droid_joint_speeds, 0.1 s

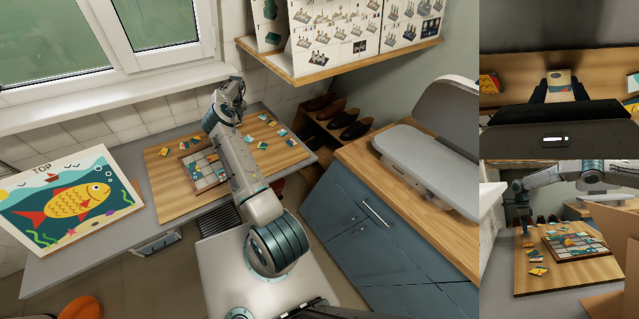R joints -10 74 -57 51 57 76 -42, 738 -130 883, 0 0 -100, 15 -99 0, 47. Torso joints 534. Camera -6 124 1538, 57 -21 -79, -35 -94 0

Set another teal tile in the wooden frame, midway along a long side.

[-0.28, -0.24, -0.02, 0.50, -0.06, -0.10, -0.12, 0.66, 0.000]
